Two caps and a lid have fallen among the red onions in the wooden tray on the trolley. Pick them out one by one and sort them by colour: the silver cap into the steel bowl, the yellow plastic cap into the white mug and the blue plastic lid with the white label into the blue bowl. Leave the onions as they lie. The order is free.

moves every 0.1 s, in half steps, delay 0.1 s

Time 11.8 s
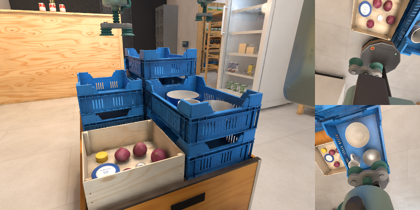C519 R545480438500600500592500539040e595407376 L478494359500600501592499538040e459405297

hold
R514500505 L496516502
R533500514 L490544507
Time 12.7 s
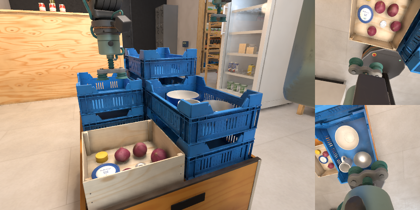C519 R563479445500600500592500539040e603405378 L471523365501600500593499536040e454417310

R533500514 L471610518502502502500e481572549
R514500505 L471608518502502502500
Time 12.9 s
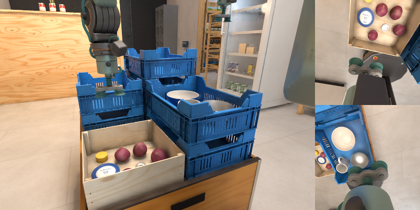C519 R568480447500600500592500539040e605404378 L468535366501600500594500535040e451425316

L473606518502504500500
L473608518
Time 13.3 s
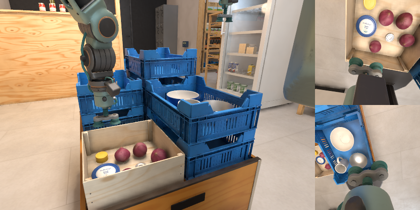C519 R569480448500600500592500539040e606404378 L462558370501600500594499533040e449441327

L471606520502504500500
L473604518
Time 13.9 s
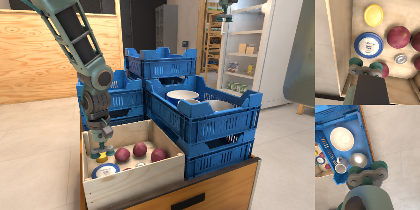C519 R568480448500600500592500539040e606404378 L455587375500600500595500531040e451466337

hold
hold
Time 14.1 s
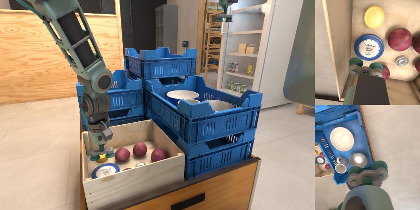C519 R568480448500600500592500539040e606404379 L454588376500600500595500531040e451468337

L500498500
hold
L500504500
L500520504
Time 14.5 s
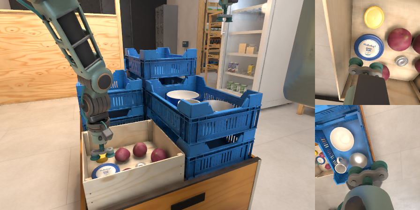C519 R568480448500600500592500539040e606404379 L454588376500600500595500531040e451468337

L502538508
L502554508
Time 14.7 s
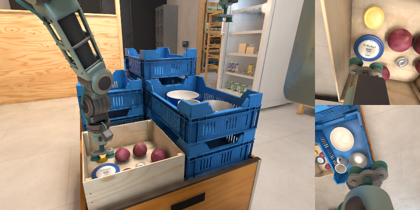C519 R569480448500600500592500539040e606404379 L454590376500600500595500531040e452469338

L500560504
L500552502
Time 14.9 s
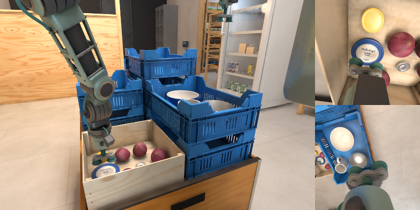C519 R569480448500600500592500539040e606404379 L455595377500600500595500531040e454475339

L500540500
L500526500
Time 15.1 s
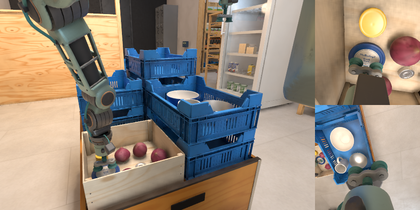C519 R568480448500600500592500539040e606404379 L455601377500600500595500531040e455480340

L500514500
hold
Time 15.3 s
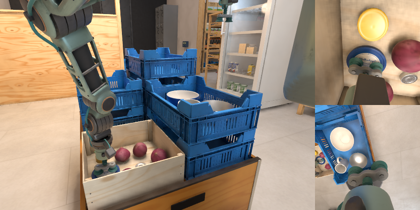C519 R568480448500600500592500539040e606404379 L455604377500600500595500531040e456483341

hold
L500500500500500500460
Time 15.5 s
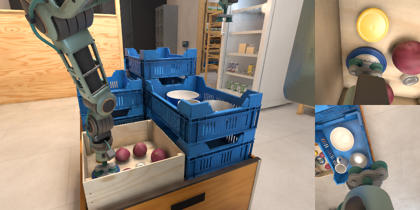C519 R568480448500600500592500539040e606404379 L455605377500600500595500531040e456483341

hold
hold
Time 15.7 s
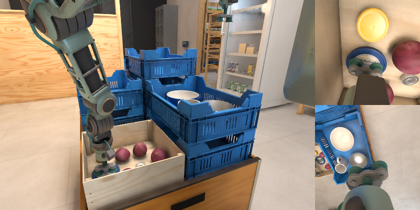C519 R569480448500600500592500539040e606404379 L455605377500600500595500531040e456483341

hold
hold
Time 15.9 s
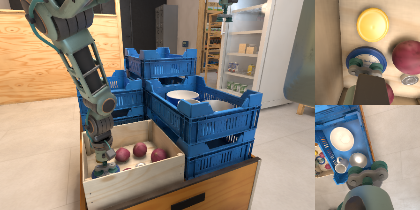C519 R569480448500600500592500539040e606404379 L455605377500600500595500531000e456483341

hold
hold
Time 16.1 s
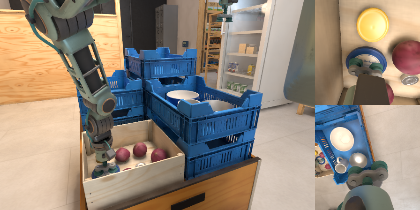C519 R569480448500600500592500539040e606404379 L455605377500600500595500531000e456483341

hold
L500478500
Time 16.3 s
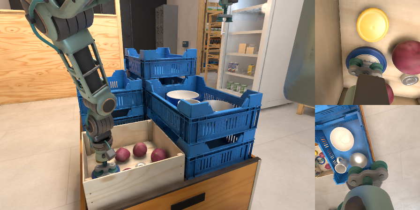C519 R569480448500600500592500539040e606404379 L455605377500600500595500531000e456483341

L502452502500502500500
L510426507502506498500
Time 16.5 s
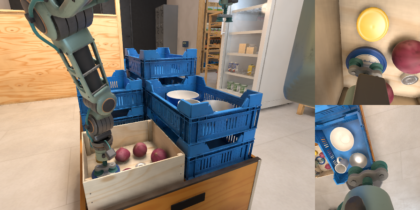C519 R568480448500600500592500539040e606404379 L455603377500600500595500531000e456482340

L521408517504512498500
L532404528506516498500e494418492
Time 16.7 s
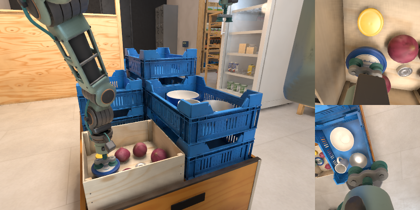C519 R569480448500600500592500539040e606404379 L456596378500600501596499529000e454475340

L540406536508520498500e502428496
L549410545508520498500e512430501
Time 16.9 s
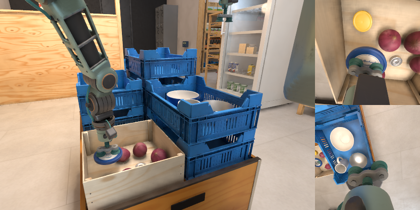C519 R569480448500600500592500539040e606404379 L459585381501600504597498524000e454466339

L551414549508520498500
L553420553508522498500
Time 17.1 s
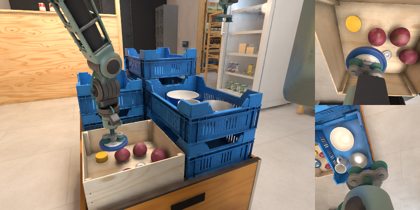C519 R568480448500600500592500539040e606404378 L464576385502600507599497516000e455459339

L553420555510522499500
L555422555510522499500
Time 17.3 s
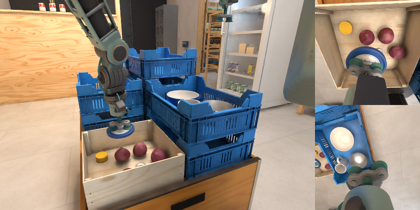C519 R569480448500600500592500539040e606404378 L469567391503599510600496508000e457452340

L556424557510522499500
L558428559508522500500
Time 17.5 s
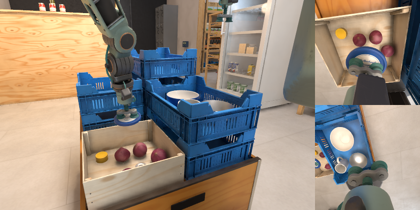C519 R569480448500600500592500539040e606404378 L475558396504599513600496500000e461446342

L562434560510520501500
L568440562510522503500
